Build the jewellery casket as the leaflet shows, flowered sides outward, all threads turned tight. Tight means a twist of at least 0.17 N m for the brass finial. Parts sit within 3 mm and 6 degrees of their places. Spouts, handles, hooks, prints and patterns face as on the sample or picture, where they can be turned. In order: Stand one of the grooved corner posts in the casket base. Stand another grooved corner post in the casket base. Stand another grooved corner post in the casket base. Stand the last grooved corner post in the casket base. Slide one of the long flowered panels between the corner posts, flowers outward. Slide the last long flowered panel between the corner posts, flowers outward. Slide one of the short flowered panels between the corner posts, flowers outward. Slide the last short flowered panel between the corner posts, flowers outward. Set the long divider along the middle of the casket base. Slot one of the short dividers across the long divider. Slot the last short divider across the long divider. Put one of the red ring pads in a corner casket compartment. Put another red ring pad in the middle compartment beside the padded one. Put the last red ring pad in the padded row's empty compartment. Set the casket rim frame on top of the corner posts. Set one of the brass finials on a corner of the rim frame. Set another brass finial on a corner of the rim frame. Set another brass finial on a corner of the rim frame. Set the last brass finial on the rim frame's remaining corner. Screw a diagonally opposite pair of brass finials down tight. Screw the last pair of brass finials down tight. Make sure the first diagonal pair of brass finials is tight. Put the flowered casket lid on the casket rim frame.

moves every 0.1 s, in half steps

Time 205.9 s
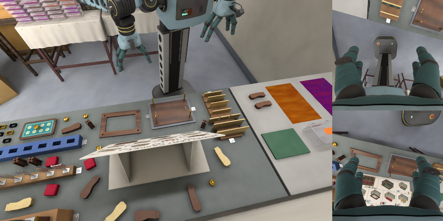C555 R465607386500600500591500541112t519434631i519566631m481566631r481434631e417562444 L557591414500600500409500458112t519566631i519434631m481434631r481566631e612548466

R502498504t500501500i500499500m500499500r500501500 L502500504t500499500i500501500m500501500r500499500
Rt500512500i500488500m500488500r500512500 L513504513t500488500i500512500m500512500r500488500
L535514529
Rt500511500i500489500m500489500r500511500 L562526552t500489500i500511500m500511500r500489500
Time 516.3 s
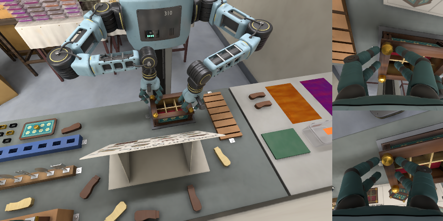C555 R483648368501600490600500507030t518476631i519523631m481524631r481477631e407593367 L528648358496600509409500458030t519523631i519477631m481477631r481523631e590585400

R518500509500360500500e496488500 L486500489498360501500
R515500512500360500500 L488500486501360502500e504498503
R514498515499360498500 L492500484501360502500e504496503
R512498519499360498500 L495498482500360500500e504496503
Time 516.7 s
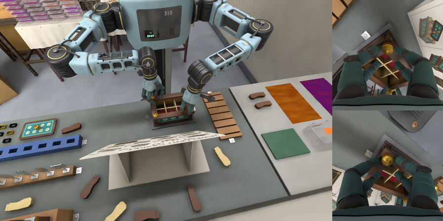C555 R487648370508600494562500578031t518476631i519523631m481524631r481477631e406591367 L526648355490600503470500405030t519523631i519477631m481477631r481523631e591585400

R508500521498358501500 L500498482500360500500e500498500
R503500523498358501500 L504498482500358500500e500500500
R500500522500360500500 L509498482498358501500e500498500
R495498521500360500500 L512500485498358501500e500498500
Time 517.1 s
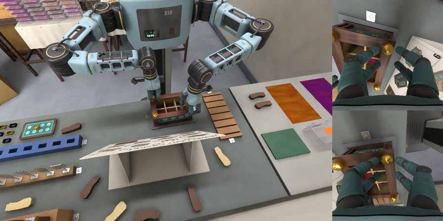C555 R488648373510600501484500599031t518476631i519523631m481524631r481477631e406589367 L526648351492600495550500414030t519523631i519477631m481477631r481523631e591585401

R490498521500366500500t500504500i500495500m500495500r500504500 L512500489498366501500t500495500i500505500m500504500r500496500e500498500
R490500516500392500500 L512500492500392500500e496500497
R492500511500426500500t500504500m500495500r500504500 L507500496500428500500t500495500i500505500m500504500r500496500e496502497
Rt501500500i500499500m500498500r500501500 L504500500500464500500t500499500i500502500m500501500r500499500e496502497
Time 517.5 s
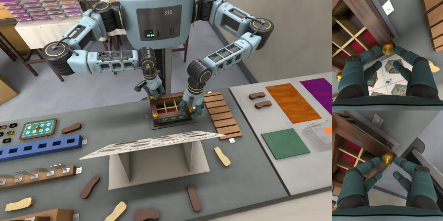C555 R486648376507600507426500567023t518480631i519519631m481519631r481480631e406588367 L528648349497599490593500464023t519519631i519481631m481480631r481520631e591584400

R501500502500496500500t500503499i500494498m500494498r500505499 L501500502500496500500t500496499i500506498m500505499r500494499
R504500496500548500500t500507498i500489496m500490496r500510497 L495498507500548500500t500493497i500511496m500510497r500490497
R509500491500596500500i500489496m500490496r500510497 L488498511500594500500
R508500485500628500500t500507498i500488496m500492497r500508497 L486500516500628500500t500492497i500512496m500508497r500492497
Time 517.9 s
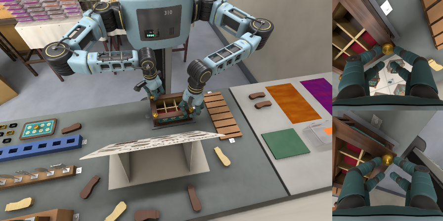C555 R487648375508600506439500580020t518482630i519518630m481511628r481488629e406588367 L528648350495599491585500447020t519518630i519482631m481488629r481512629e591585401

R507500483500640500500 L487500518500640500500t500492498
R502498481500642500500m500498500 L490498521500644500500
R499498480500644500500r500501500 L493498521500644500500m500501500r500499500
R495500482499644498500e500508500 L498498523500644500500
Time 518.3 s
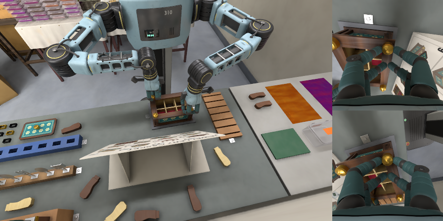C555 R487648372510600499518500598020t518482630i519518630m481507627r481491627e406590367 L525648353490599498518500402020t519518631i519482631m481492627r481508627e591585401

R489500483500644500500e504504498 L503500523500644500500e495496498
R487500487500644500500 L508500521500644500500
R484498490500644500500 L512500519500644500500
R481500494500644500500 L515498517500644500500
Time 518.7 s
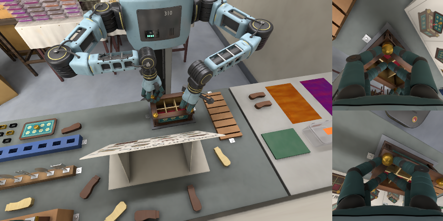C555 R485648369505600492586500551020t518482630i519518630m481507627r481492627e406592367 L526648357492600506438500422020t519518631i519482631m481492627r481508627e591585400

R479500497500644500500 L518498513500644500500
R479500502500644500500e504512500 L520500508500644500500
R479500506500644500500e504510500 L521500505499644498500
R481500512500644500500 L521500501499644498500
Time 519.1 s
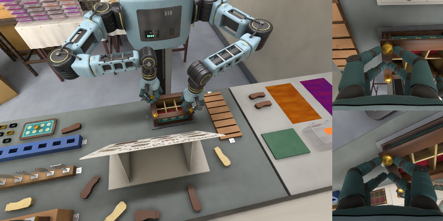C555 R482648368497600491595500469020t518482630i519518630m481507627r481492627e407594367 L530648358499600510400500495020t519518631i519482631m481492627r481508627e590585400

R483500515500644500500 L521500496500644500500
R487500518500644500500 L518500491500644500500
R490500521500644500500 L516498487500644500500e499488498
R494500523500644500500e504516503 L512498485500644500500
